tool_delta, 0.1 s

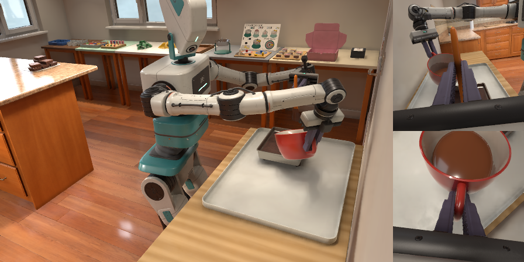R 367 582 1002, -7 93 36, 98 0 20, 14. L 411 488 1355, -48 4 -88, -88 0 48, 12. Base. Camera 762, -3 44 90, 100 7 0

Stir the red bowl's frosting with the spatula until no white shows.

R502498497500503500486 L500501500500500500488 B500500500
